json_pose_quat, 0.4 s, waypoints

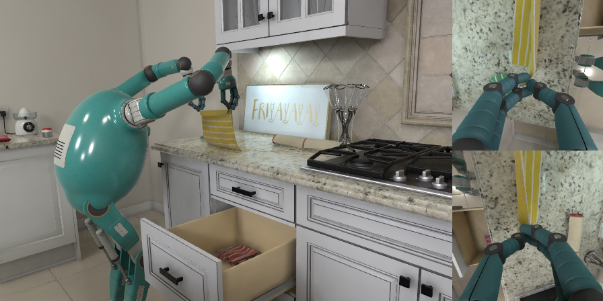R 453 -329 1125, 24 13 -96, 97 2 24, 0, tips 0 -2 144, 12 -5 144, -12 5 147. L 450 -66 1106, 23 -14 -96, -97 -1 -23, 0, tips 0 6 145, 12 -5 147, -12 3 143. Base. Camera -569 -1666 1242, 58 79 -19, 80 -60 -3
{"right": {"position": [0.453, -0.329, 1.125], "rotation": [0.041, 0.687, 0.714, 0.128], "gripper": 0.000, "thumb": [0.000, -0.002, 0.144], "index": [0.012, -0.005, 0.144], "middle": [-0.012, 0.005, 0.147]}, "left": {"position": [0.450, -0.066, 1.106], "rotation": [0.032, -0.698, 0.703, -0.133], "gripper": 0.000, "thumb": [0.000, 0.006, 0.145], "index": [0.012, -0.005, 0.147], "middle": [-0.012, 0.003, 0.143]}, "base": [0.000, 0.000, 0.000]}

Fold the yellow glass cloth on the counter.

{"right": {"position": [0.426, -0.329, 1.093], "rotation": [0.018, 0.691, 0.715, 0.106], "thumb": [0.000, 0.022, 0.128], "index": [0.012, -0.019, 0.135], "middle": [-0.012, -0.017, 0.135]}, "left": {"position": [0.424, -0.066, 1.074], "rotation": [0.009, -0.701, 0.704, -0.112], "thumb": [0.000, -0.019, 0.128], "index": [0.012, 0.017, 0.134], "middle": [-0.012, 0.015, 0.136]}}
